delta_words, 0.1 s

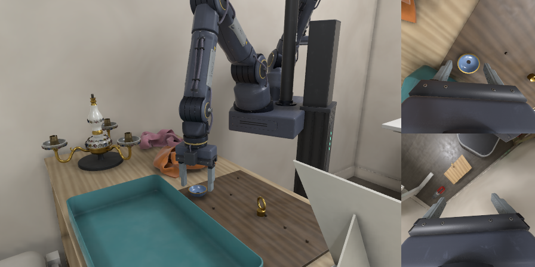R 535 84 1638, 0 100 0, -100 0 4, 110. L -20 388 760, 0 100 0, 91 0 -42, 76. Base. Camera 430, -1 29 96, 100 2 0

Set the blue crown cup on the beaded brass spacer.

L down 14 away 1 tipaway 0 B500500500
